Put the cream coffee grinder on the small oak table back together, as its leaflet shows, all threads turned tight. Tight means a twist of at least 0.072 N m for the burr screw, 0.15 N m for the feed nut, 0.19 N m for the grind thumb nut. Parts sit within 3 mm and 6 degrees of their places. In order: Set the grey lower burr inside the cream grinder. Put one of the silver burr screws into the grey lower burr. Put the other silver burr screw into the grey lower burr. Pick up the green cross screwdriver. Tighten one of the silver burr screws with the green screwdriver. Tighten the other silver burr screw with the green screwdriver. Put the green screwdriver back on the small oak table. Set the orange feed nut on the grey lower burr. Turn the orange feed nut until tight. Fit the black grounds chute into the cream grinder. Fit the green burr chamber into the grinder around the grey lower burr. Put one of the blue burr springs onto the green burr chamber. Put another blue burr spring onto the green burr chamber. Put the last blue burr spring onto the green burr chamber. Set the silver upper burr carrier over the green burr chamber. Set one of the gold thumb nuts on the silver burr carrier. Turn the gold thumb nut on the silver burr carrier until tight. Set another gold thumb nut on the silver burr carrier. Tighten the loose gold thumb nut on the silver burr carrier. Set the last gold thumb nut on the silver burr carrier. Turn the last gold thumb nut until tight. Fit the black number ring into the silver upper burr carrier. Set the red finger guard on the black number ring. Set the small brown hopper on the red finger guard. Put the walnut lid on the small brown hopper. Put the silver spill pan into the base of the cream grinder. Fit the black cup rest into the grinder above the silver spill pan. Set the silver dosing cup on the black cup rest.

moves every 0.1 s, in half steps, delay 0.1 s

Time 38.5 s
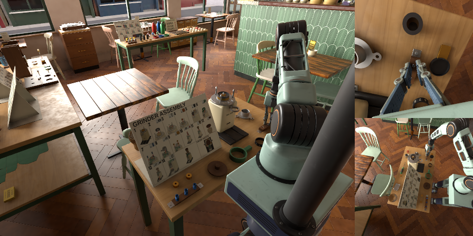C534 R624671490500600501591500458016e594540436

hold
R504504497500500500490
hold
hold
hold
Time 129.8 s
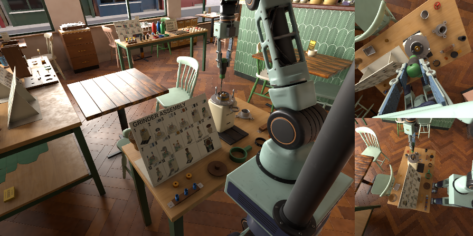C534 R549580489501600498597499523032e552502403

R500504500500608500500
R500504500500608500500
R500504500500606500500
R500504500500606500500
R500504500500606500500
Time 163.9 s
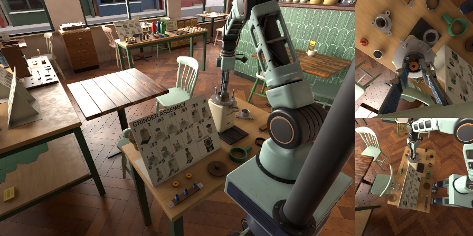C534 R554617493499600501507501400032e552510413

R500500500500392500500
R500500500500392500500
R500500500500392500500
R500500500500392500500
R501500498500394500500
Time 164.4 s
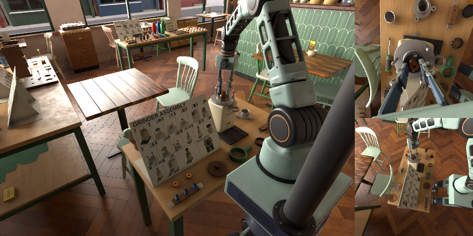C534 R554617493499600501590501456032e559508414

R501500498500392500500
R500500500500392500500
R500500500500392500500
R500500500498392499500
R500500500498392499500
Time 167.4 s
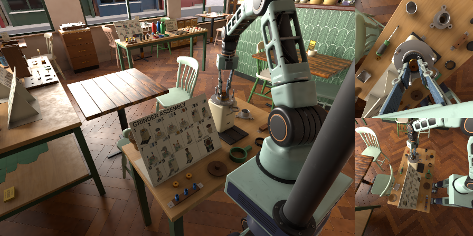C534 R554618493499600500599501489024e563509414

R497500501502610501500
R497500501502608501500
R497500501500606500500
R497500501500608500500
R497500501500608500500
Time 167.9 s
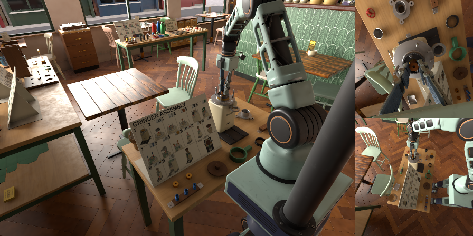C534 R554618493499600501541501409024e555509413

R497500501500608500500
R497500501502608501500
R497500501500608500500
R499500502500598500500
R499500502500584500500
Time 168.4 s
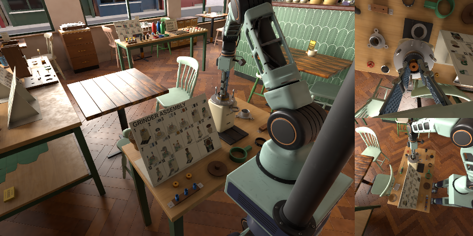C534 R554618493500600501443501418024e547511413

R499498502500550500500
R499498502500518500500
hold
hold
R497498501500462500510
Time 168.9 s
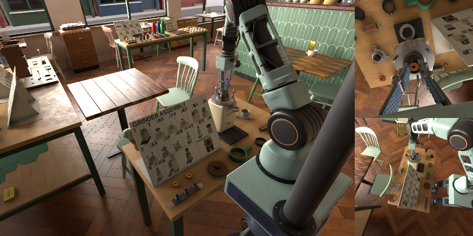C534 R554618493500600501420500440024e544512413

R497500501500422500508
R497500501500402500500
R502500501500394500500
R503500499500392500500
R501498498500392500500
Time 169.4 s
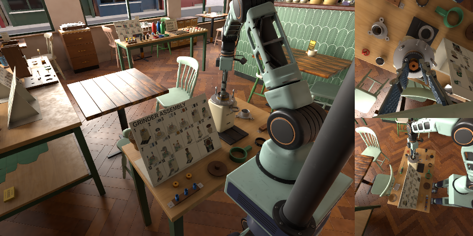C534 R554618493500600501487501401032e549511413

R501500498500392500500
R500500500500392500500
R502500501500392500500
R500500500500390500500
R500500500500392500500
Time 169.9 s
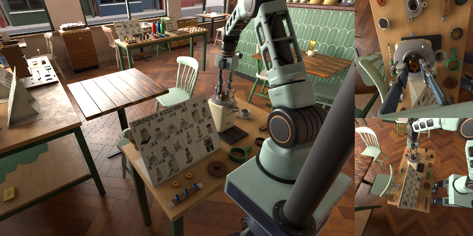C534 R554618493499600501578501438032e557509413

R500500500500392500500
R501500498500392500500
R501500498498392499500
R500500500498392499500e534502509
R500500500500394500500
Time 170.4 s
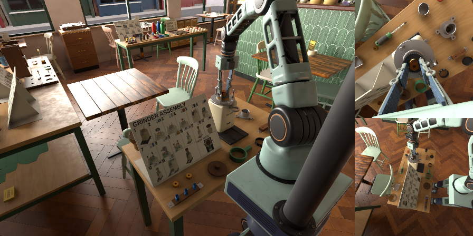C534 R554618493500600500593500537032e564508414

R502500501500392500500
R500500500500392500500
R500502500500392500500
R502502501500392500500
R502500501500392500500
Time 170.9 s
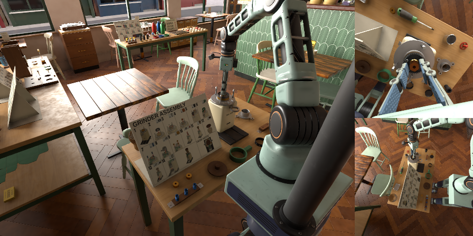C534 R554618493500600500516500599032e572509416

R500498500500394500500
R500500500500392500500
R500500500500394500500
R500500500498400499500
R500500500500422500480
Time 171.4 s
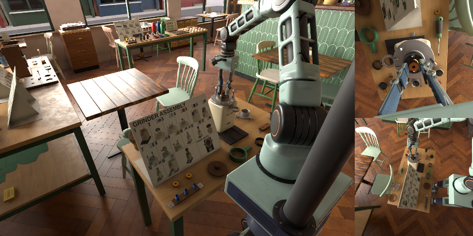C534 R554618493500600501424500565032e580510417

R499500502500486500500
R500502500500556500500
R500500500500592500500
R498500499500604500500
R498500499500608500500
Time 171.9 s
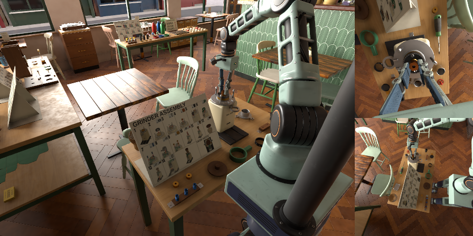C534 R554618493500600500443500582023e579510417

R498500499500608500500
R498500499500608500500
R498500499500608500500
R498500499500608500500
R498500499500608500500
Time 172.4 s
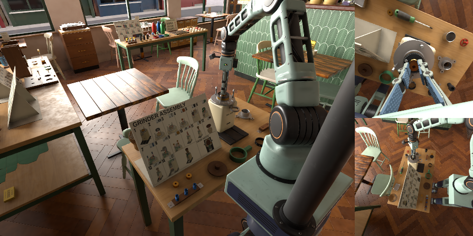C534 R554618493499600500542500591023e572509416

R498500499500608500500
R498500499500608500500
R498500499500608500500
R498500499500610500500
R498500499500610500500
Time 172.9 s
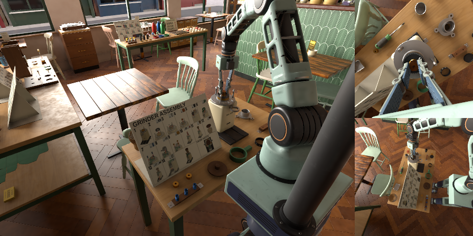C534 R554618493499600501600501510022e564508414

R498500499500608500500
R497500501500608500500
R497500501500608500500
R497500501500608500500e480502496
R497500501502606501500
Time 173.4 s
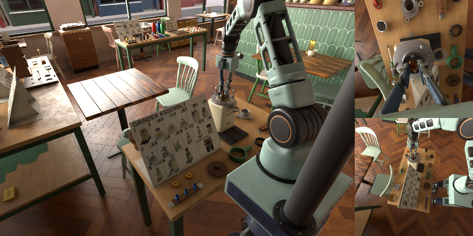C534 R554618493500600501559501419022e556509414

R497500501502608501500
R497500501500608500500
R497500501500608500500
R497500501502606501500
R497500501502600501500
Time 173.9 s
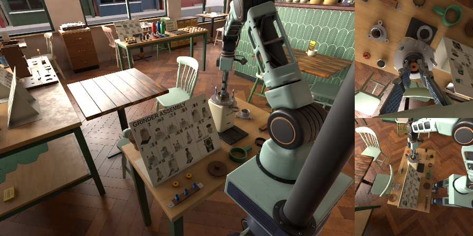C534 R554618493500600501460501408022e549510413

R497500501500584500500
R499500502500550500500
hold
hold
hold
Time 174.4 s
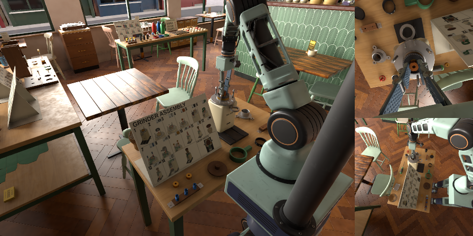C534 R554618493500600501420501439022e544512413

R497500501500462500510
R497500501500424500509
R497500501500402500500
R502500501500394500500
R502500501500392500500
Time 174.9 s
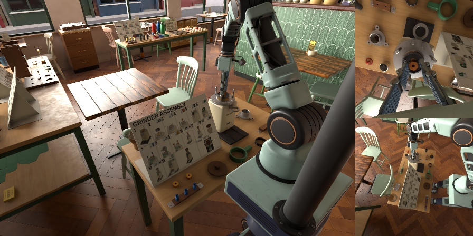C534 R554618493500600501466501406032e548511413

R502500501500390500500
R501500498500390500500
R500500500500392500500
R500500500500392500500
R500500500500394500500
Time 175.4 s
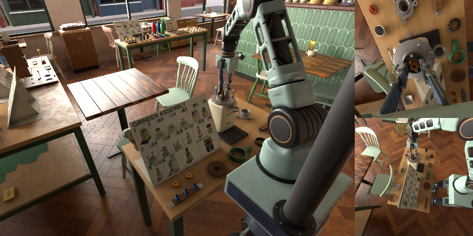C534 R554618493499600501564501423032e556509413

R501500498499392502500
R501500498500392500500
R500500500500392500500
R498500499498392499500
R500500500498392499500
